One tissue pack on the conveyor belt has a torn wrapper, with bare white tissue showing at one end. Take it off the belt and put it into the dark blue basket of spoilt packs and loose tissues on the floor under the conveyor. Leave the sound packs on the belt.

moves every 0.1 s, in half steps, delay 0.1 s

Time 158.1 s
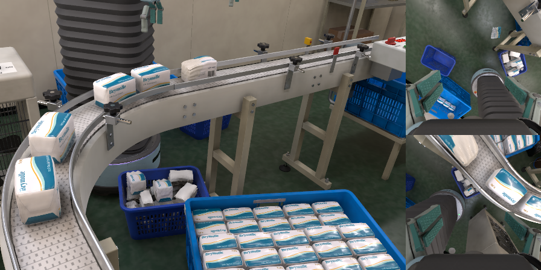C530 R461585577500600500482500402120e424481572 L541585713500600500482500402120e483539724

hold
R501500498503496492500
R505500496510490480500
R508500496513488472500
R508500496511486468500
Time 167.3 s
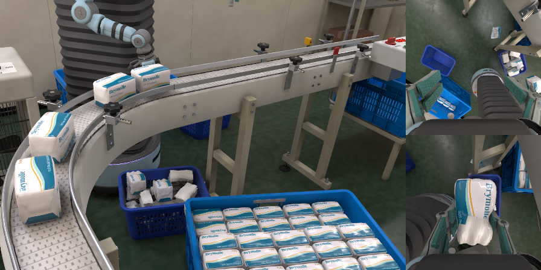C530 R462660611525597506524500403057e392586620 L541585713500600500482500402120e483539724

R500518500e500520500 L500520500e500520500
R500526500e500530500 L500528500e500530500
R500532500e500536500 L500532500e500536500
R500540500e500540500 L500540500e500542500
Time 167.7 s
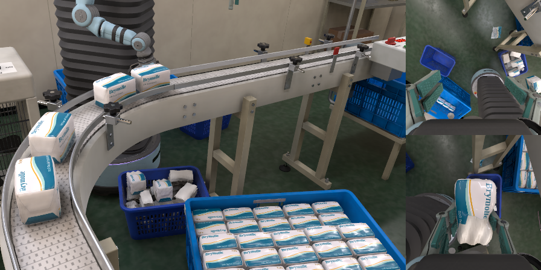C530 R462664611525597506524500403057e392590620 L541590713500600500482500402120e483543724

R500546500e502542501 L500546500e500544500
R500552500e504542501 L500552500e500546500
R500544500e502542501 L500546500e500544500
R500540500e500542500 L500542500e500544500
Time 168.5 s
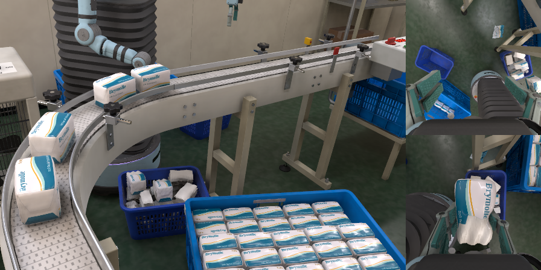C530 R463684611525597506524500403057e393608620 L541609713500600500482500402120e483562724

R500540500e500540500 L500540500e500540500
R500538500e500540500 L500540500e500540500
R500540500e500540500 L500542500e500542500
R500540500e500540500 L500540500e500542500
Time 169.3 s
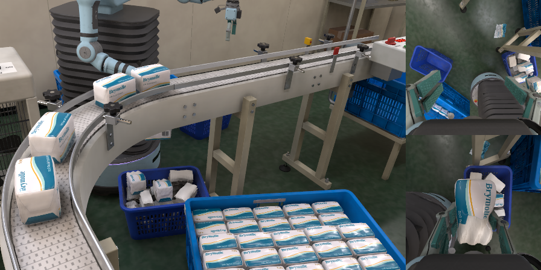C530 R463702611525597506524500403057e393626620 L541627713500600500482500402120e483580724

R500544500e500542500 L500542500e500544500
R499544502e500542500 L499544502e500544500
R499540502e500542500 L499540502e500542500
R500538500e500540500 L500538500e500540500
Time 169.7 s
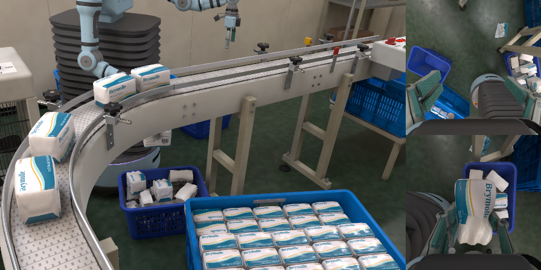C530 R463711611525597506524500403057e393635620 L541637713500600500482500402120e483589724

R500538500e500540500 L500540500e500540500
R500540500e500542500 L500542500e500542500
R500542500e500542500 L500542500e500544500
R500540500e498542499 L500540500e500542500
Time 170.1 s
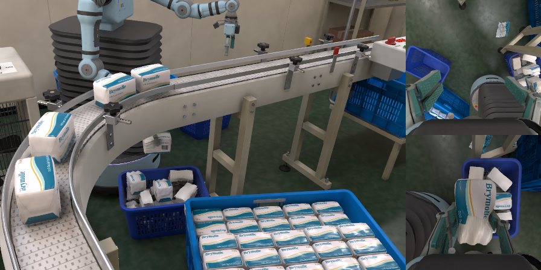C530 R463720611525597506524500403057e393644620 L541645713500600500482500402120e483598724

R500538500e498540499 L500540500e500542500
R498542499e500542500 L498542499e500542500
R500540500e500542500 L500540500e500542500
R500538500e500542500 L500540500e500542500
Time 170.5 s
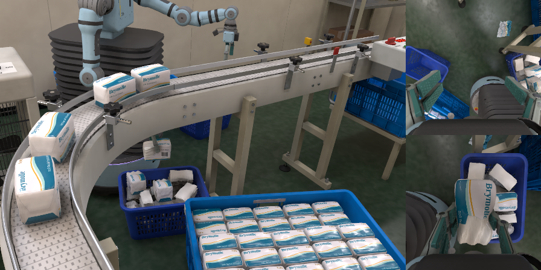C530 R462729611525597506524500403057e393653620 L541655713500600500482500402120e483607724

R500534500e498542499 L500536500e500540500
R500528500e496540499 L500528500e500538500
R500520500e496528499 L500518500e500526500
R500512500e500514500 L499510502e500512500
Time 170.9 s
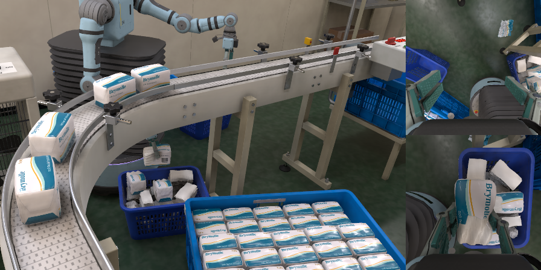C530 R463737611525597506524500403057e392663620 L541662713500600500482500402120e483616724

hold
L500502500
hold
hold
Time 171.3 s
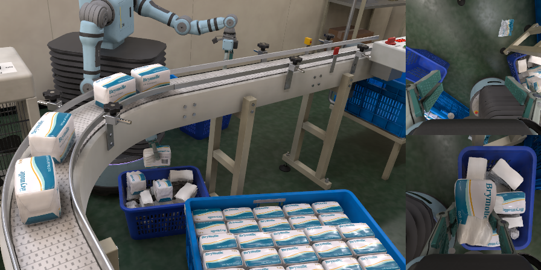C530 R463738611525597506524500403057e392664620 L541663713500600500482500402120e483617724

R501516498
R504532498
R504542498
R504546498
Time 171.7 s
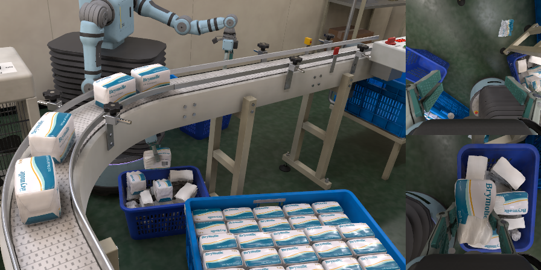C530 R463742611525597506524500403057e394664620 L541664713500600500482500402120e483617724

R501552498500500500500
R500554500
R500550500
R500544500
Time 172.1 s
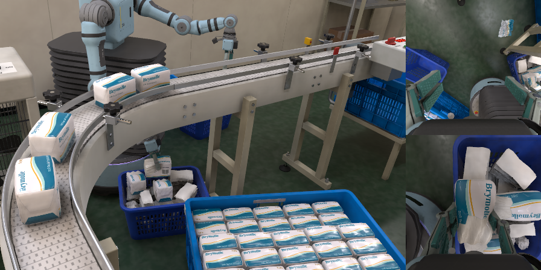C530 R464754610525597507524500403057e401664620 L541664713500600500482500402120e483617724

R500536500
R500530500
R500526500
R500520500
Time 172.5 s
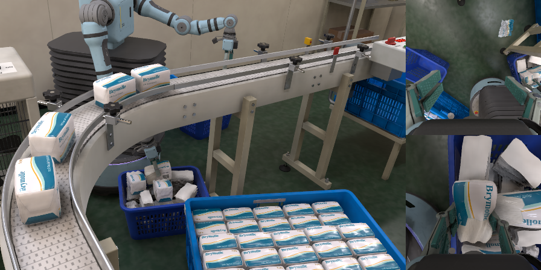C530 R464762610525596507524500403057e410663620 L541664713500600500482500402120e483617724

hold
hold
R500500500
hold
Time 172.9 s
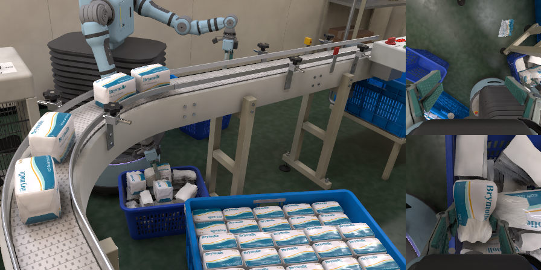C530 R464765610525597506524500403057e414662620 L541664713500600500482500402120e483617724

hold
hold
R500500500500500500527
hold
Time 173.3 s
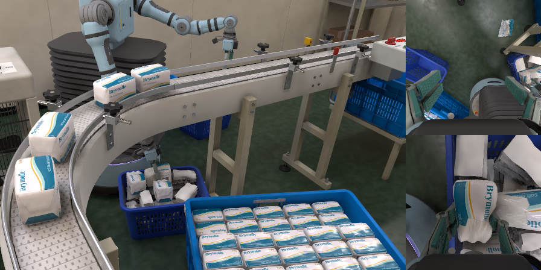C530 R464765610525597506524500403057e414662620 L541664713500600500482500402120e483617724

hold
hold
hold
hold
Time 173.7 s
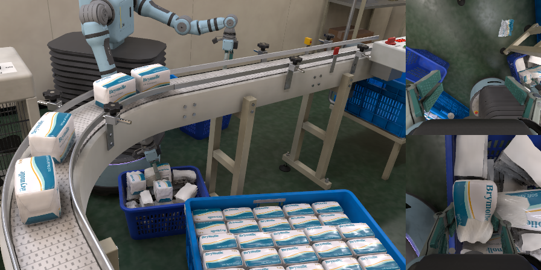C530 R464765610525597506524500403069e415662620 L541664713500600500482500402120e483617724

hold
hold
R500498500
R500490500
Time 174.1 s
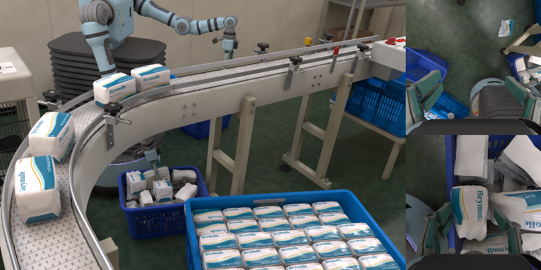C530 R464765610525597506524500403084e414662620 L541664713500600500482500402120e483617724

R500480500
R500464500
R500446500
R500430500
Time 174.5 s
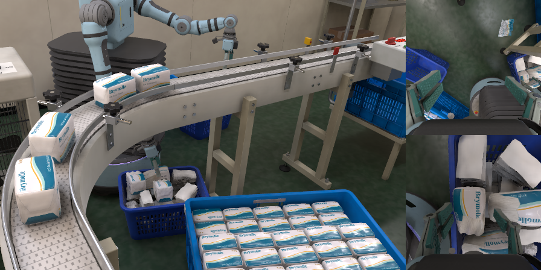C530 R464757610525597506524500403084e404664621 L541664713500600500482500402120e483617724

R500418500
R500412500
R502406501
R502414501
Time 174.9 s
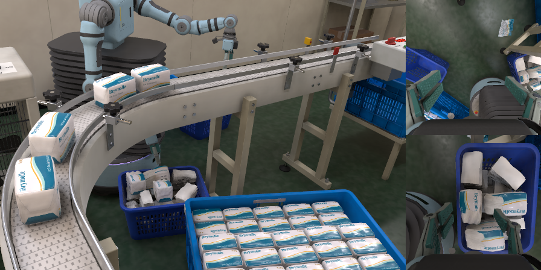C530 R463740610525597506524499403084e395664620 L541664713500600500482500402120e483617724

R503424500
R502442501
R500458500
R500476500
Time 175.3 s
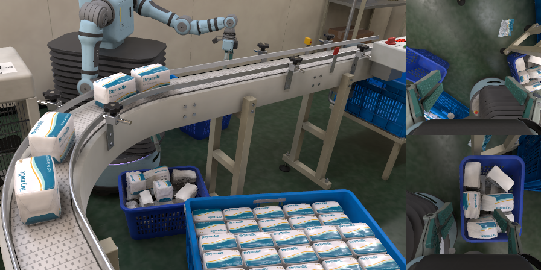C530 R464724610526597506524499403084e390664618 L541664713500600500482500402120e483617724

hold
hold
hold
R500498500
hold
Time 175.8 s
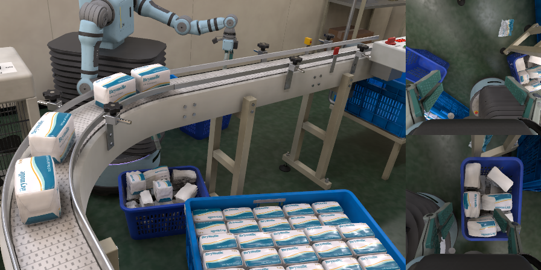C530 R464723610525597506524500403084e390663617 L541664713500600500482500402120e483617724

hold
hold
hold
hold
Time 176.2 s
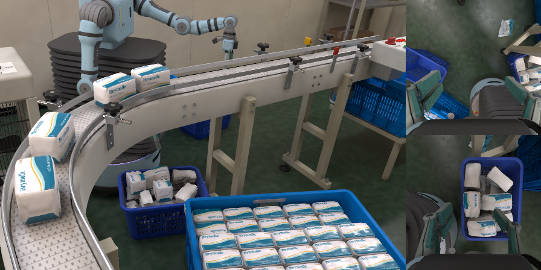C530 R464722610525597506524500403084e390663617 L541664713500600500482500402120e483617724

hold
hold
hold
hold
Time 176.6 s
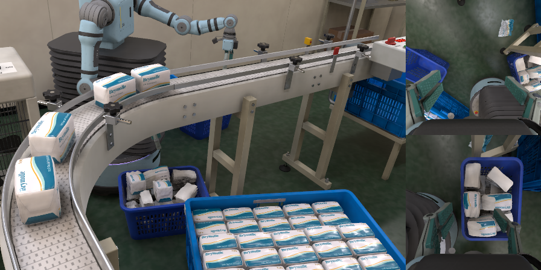C530 R464722610525597506524500403084e390663617 L541664713500600500482500402120e483617724

done
